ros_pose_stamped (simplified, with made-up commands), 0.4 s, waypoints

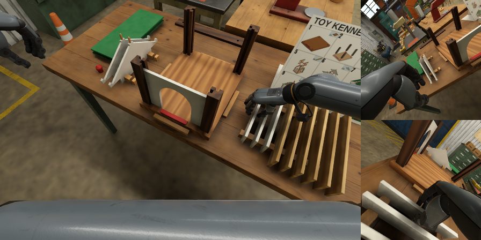R 472 -285 52, 0 0 -100, 50 87 0, 19, tips 16 29 123, 25 65 124, 6 65 124, -14 65 121. L 477 382 310, 0 0 -100, -91 42 0, 22, tips 17 -27 124, 25 -66 125, 6 -66 124, -14 -66 121. Base. Head 0 60. Camera 117 0 615, 50 0 -87, 0 -100 0
right_pose: {position: {x: 0.4716, y: -0.2849, z: 0.0525}, orientation: {x: 0.259, y: 0.966, z: 0.000, w: 0.001}}
right_gripper: {position: 0.0190}
right_thumb: {thumb_x: 0.0163, thumb_y: 0.0291, thumb_z: 0.1235}
right_index: {index_x: 0.0251, index_y: 0.0645, index_z: 0.1243}
right_middle: {middle_x: 0.0056, middle_y: 0.0647, middle_z: 0.1243}
right_ring: {ring_x: -0.0141, ring_y: 0.0645, ring_z: 0.1210}
left_pose: {position: {x: 0.4767, y: 0.3817, z: 0.3102}, orientation: {x: -0.539, y: 0.842, z: 0.000, w: 0.001}}
left_gripper: {position: 0.0223}
left_thumb: {thumb_x: 0.0167, thumb_y: -0.0273, thumb_z: 0.1237}
left_index: {index_x: 0.0253, index_y: -0.0663, index_z: 0.1246}
left_middle: {middle_x: 0.0056, middle_y: -0.0659, middle_z: 0.1244}
left_ring: {ring_x: -0.0143, ring_y: -0.0661, ring_z: 0.1211}
base: {forward: 0.0000, left: 0.0000, turn_left: 0.000}
head: {pan: 0.001, tilt: 1.049}

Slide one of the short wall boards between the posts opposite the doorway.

right_pose: {position: {x: 0.4716, y: -0.2849, z: 0.0527}, orientation: {x: 0.259, y: 0.966, z: 0.000, w: 0.001}}
right_gripper: {position: 0.0071}
right_thumb: {thumb_x: 0.0163, thumb_y: 0.0361, thumb_z: 0.1235}
right_index: {index_x: 0.0249, index_y: 0.0588, index_z: 0.1244}
right_middle: {middle_x: 0.0056, middle_y: 0.0579, middle_z: 0.1244}
right_ring: {ring_x: -0.0139, ring_y: 0.0572, ring_z: 0.1210}
left_thumb: {thumb_x: 0.0168, thumb_y: -0.0274, thumb_z: 0.1237}
left_index: {index_x: 0.0257, index_y: -0.0662, index_z: 0.1246}
left_middle: {middle_x: 0.0056, middle_y: -0.0660, middle_z: 0.1245}
left_ring: {ring_x: -0.0146, ring_y: -0.0662, ring_z: 0.1211}
base: {forward: -0.0003, left: 0.0000, turn_left: 0.000}
